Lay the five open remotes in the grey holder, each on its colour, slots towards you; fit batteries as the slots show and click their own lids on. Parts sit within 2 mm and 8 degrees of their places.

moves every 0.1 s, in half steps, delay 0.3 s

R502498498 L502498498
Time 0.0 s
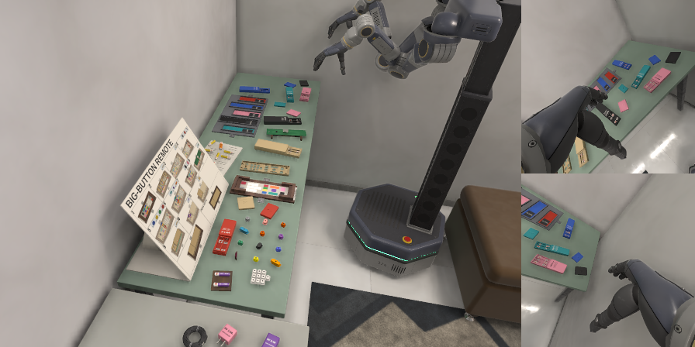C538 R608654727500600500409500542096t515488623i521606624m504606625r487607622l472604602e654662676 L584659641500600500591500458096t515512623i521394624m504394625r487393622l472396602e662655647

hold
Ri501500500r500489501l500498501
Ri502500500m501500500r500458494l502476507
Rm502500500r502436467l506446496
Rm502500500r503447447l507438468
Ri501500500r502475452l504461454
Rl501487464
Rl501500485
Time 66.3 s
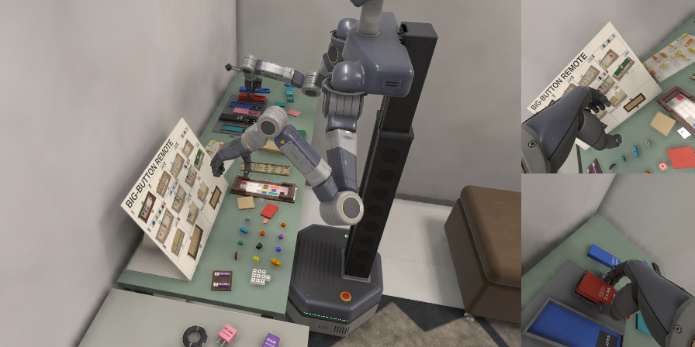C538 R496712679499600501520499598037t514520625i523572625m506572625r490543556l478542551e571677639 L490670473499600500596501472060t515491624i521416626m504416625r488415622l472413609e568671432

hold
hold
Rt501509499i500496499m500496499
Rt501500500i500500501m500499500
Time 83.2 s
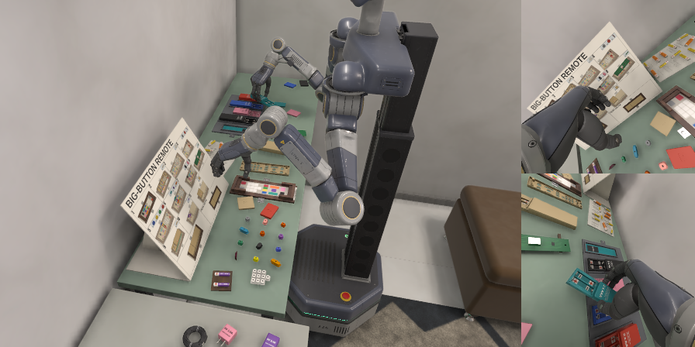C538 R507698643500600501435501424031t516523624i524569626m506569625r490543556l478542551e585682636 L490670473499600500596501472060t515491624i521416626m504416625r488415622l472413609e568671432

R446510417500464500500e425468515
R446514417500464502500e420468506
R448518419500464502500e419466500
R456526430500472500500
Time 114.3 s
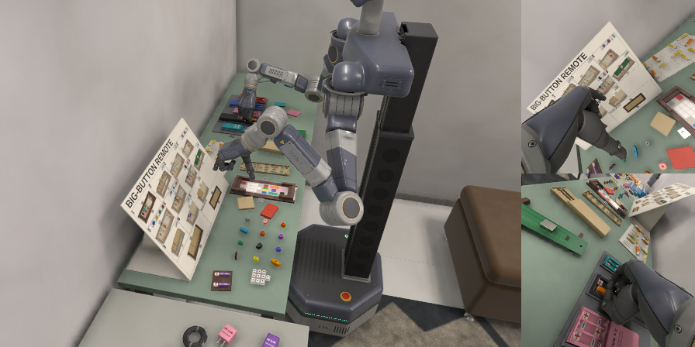C538 R498715626500600500481500402000t517538605i519555607m507544568r490541560l479540554e575680636 L489670473499600500596501472072t515512623i515394624m506456574r490460566l478461560e568671432

R475474413498506502500i500501500m500499503r500500502
R471484402496506501500r500500502
R471492398496506499500m499500502r500500502l500500502
R471496398498506502500e458492485
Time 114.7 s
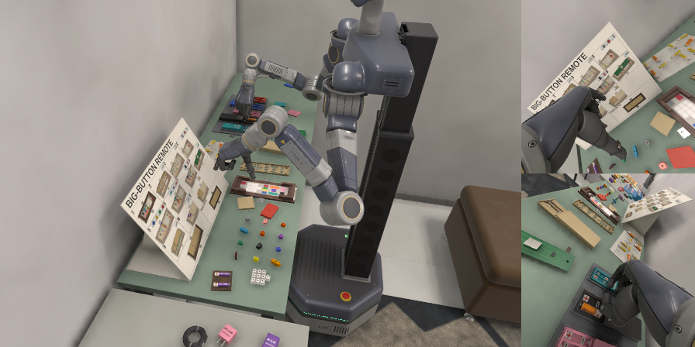C538 R493706610499600499477499403004t518533607i518561608m507543573r490540564l478539558e570680635 L490670473499600500596501472072t515512623i515394624m506456574r490460566l478461560e568671432

R471500398498508502500e460490486
R471504400498508502500
R473510401496506501500
R473516403496506501500
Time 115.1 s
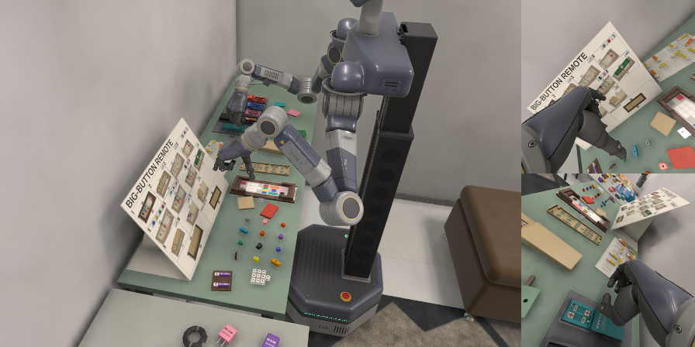C538 R486705591499600497473497404004t518533607i518561608m506543574r490540566l478539559e563680630 L489670473499600500596501472072t515512623i515394624m506456574r490460566l478461560e568671432

R475524413498506502500
R481528428498506502500
R489530452
R496528475
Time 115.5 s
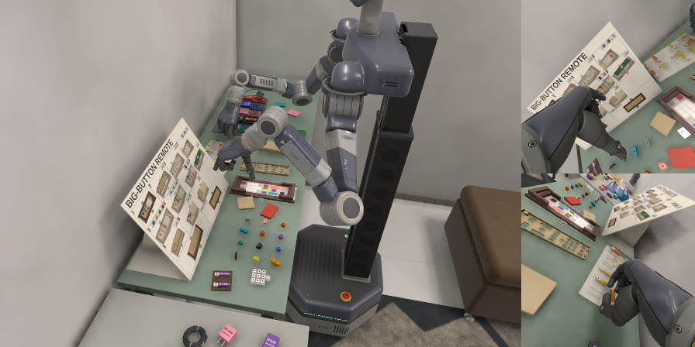C538 R479708570499600494469494405004t518533607i518561608m506543574r490540566l478539560e556681623 L490670473499600500596501472072t515512623i515394624m506456574r490460566l478461560e568671432

R502518490500500502500
hold
hold
R504502499
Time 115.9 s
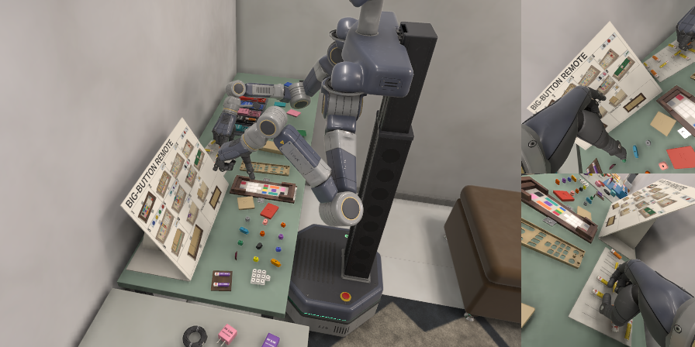C538 R477713563498600493467493406004t518533607i518561608m506543574r490540566l478539560e554682620 L490670473499600500596501472072t515512623i515394624m506456574r490460566l478461560e568671432

hold
hold
hold
hold
hold
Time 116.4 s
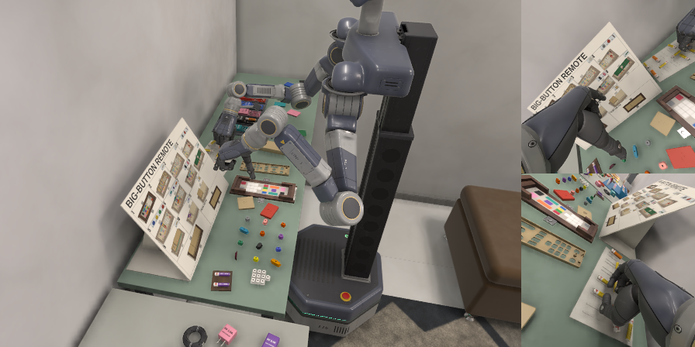C538 R477714564498600493467493406004t518533607i518561608m506543574r490540566l478539560e555682620 L490670473499600500596501472072t515512623i515394624m506456574r490460566l478461560e568671432

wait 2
R505514497
R505526497502498500500
R505528497
R505522497t500504500i501495500
R505514497t500505500
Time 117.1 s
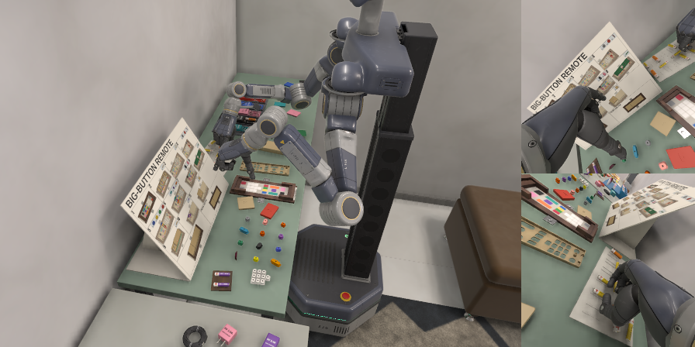C538 R477715564498600493467493406004t518533607i518561608m506543574r490540566l478539560e555682619 L490670473499600500596501472072t515512623i515394624m506456574r490460566l478461560e569671432

R504508499i501495500
Ri500495500
Rt500498499i500498499
Rt500500498i500496497m500500498r500500498l501500498
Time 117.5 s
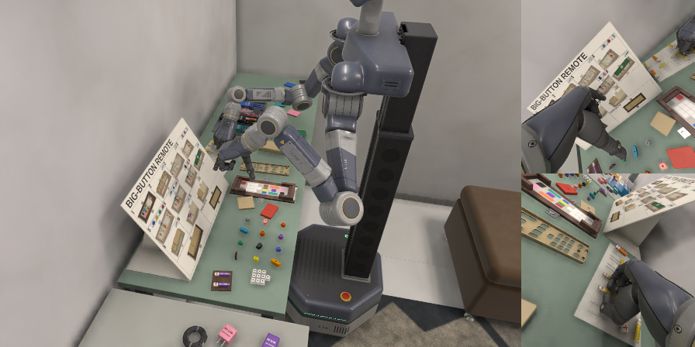C538 R477719564498600494468493406000t518536607i519557608m506543574r490540566l478539560e556683618 L490670473499600500596501472072t515512623i515394624m506456574r490460566l478461560e568671432

R503502496t500502498m501500497r500500497
Rt500504498i500496498l501501497
Rm500500497r500500497
Rm500500497r500500497l500500498
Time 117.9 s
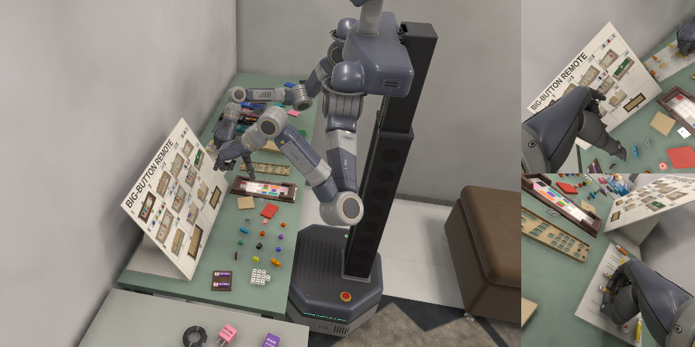C538 R477719564498600494468493406000t518535606i519556608m506543573r490540565l479539559e556683618 L490670473499600500596501472072t515512623i515394624m506456574r490460566l478461560e568671432

Rm500500497r500500497l500500498
R504498499m500500497r500500497l500500498
R504492499
R504478499m500500497r500501498l500501498
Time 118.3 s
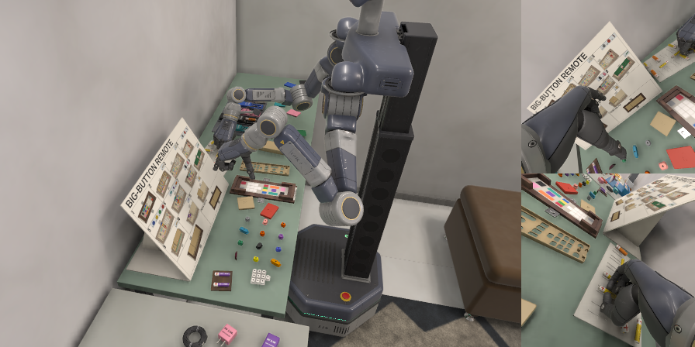C538 R477719564497600494468493406000t517535606i519555608m506543569r490540562l479540556e556683618 L490670473499600500596501472072t515512623i515394624m506456574r490460566l478461560e568671432

R506466501e479480517
R510452514500498498500
R519448535502496498500m500501499r499501499l500501499
R531458563502494498500
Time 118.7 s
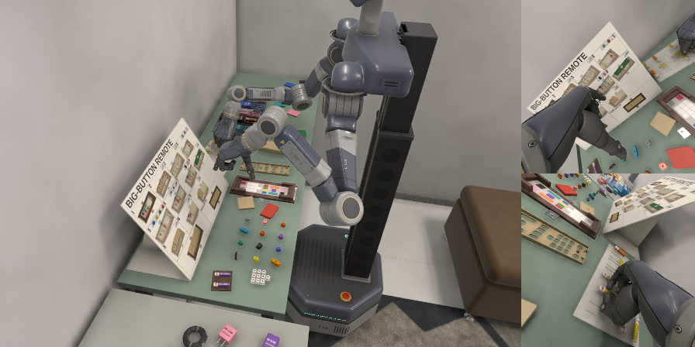C538 R477716564497600494468493406000t517535606i519555608m507543566r490541559l479540553e555682620 L490670473499600500596501472072t515512623i515394624m506456574r490460566l478461560e569671432

R538474583504492499500
R542490592504490499500
R544500594504490499500
R542508594507490497500e525490536
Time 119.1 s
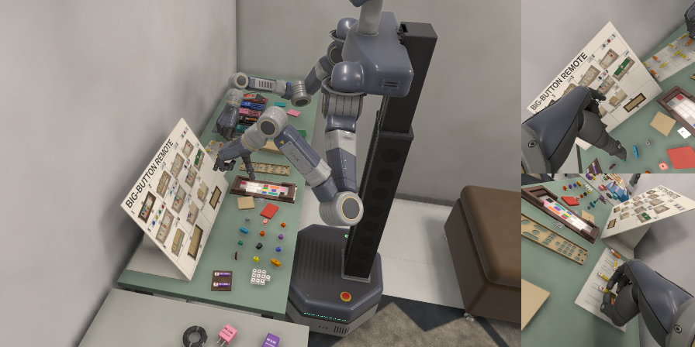C538 R483705577498600496471495404000t517535606i519555608m507544564r490542558l478542552e559681626 L490670473499600500596501472072t515512623i515394624m506456574r490460566l478461560e569671432

R541514589507490497500e521486536
R536524579505492497500
R529532559503492496500
R517536533
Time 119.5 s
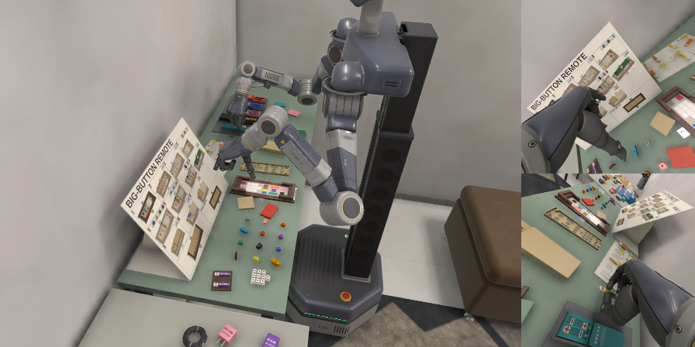C538 R491706596499600498478498403000t517535606i519555608m507544564r490542558l478542552e568681631 L490670473499600500596501472072t515512623i515394624m506456574r490460566l478461560e568671432

R508530511
R504518501502500500500
R505506497
R505500497502500500500
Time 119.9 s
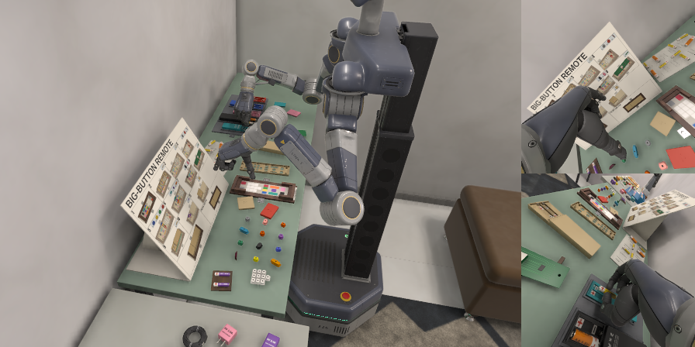C538 R496712608500600499482499402000t517535606i519555608m507544564r490542558l478542552e572683632 L490670473499600500596501472072t515512623i515394624m506456574r490460566l478461560e569671432

R505500497
hold
hold
hold
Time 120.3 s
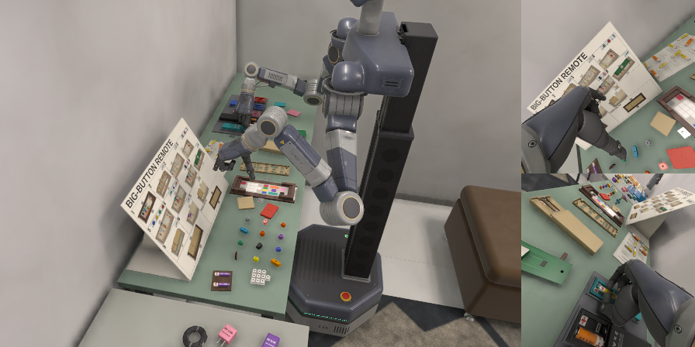C538 R496713608500600500482500402000t517535606i519555608m507544564r490542558l478542552e572683631 L490670473499600500596501472072t515512623i515394624m506456574r490460566l478461560e569671432

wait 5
R503510494501502496500
R503516494499504494500
R505514495
R505510497t500503499i500497499
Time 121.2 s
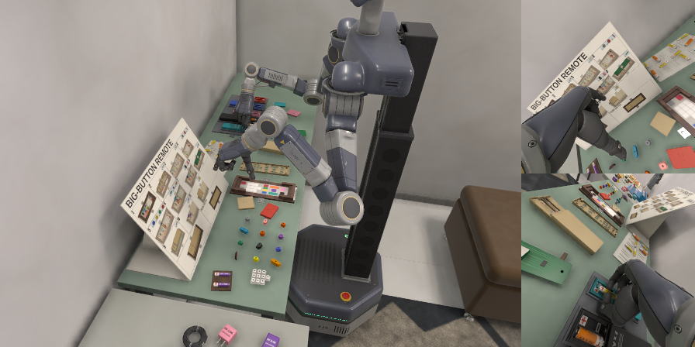C538 R496715608502600500481501402000t517535606i519555608m507544564r490542558l478542552e572683631 L490670473499600500596501472072t515512623i515394624m506456574r490460566l478461560e568671432

Rt500501500i500499500
R505504497t500499500i500501500
Rt500497500i500502500
Rt500496501i499504499
